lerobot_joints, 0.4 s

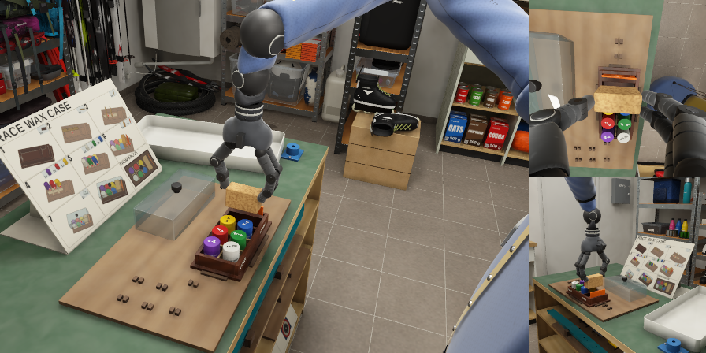R joints 118 29 -115 113 -70 17 -27, 699 -97 140, 1 0 -100, -95 -33 -1, 75, tips 0 -49 176, 15 48 178, -15 48 178. Torso joints 615. Camera 146 590 687, 51 -70 -51, -79 -61 6
{"j1.pos": 117.8, "j2.pos": 28.7, "j3.pos": -115.3, "j4.pos": 113.3, "j5.pos": -70.1, "j6.pos": 16.7, "j7.pos": -26.8, "grip.pos": 49, "thumb_x.pos": 0.0, "thumb_y.pos": -49.2, "thumb_z.pos": 176.2, "index_x.pos": 15.2, "index_y.pos": 48.1, "index_z.pos": 178.0, "middle_x.pos": -15.2, "middle_y.pos": 48.1, "middle_z.pos": 178.0, "t1.pos": 614.6}

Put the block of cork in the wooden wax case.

{"j1.pos": 116.2, "j2.pos": 28.1, "j3.pos": -115.9, "j4.pos": 113.0, "j5.pos": -69.8, "j6.pos": 15.4, "j7.pos": -27.1, "grip.pos": 40, "thumb_x.pos": 0.0, "thumb_y.pos": -35.1, "thumb_z.pos": 174.5, "index_x.pos": 15.2, "index_y.pos": 37.3, "index_z.pos": 177.1, "middle_x.pos": -15.2, "middle_y.pos": 36.3, "middle_z.pos": 176.9, "t1.pos": 614.7}
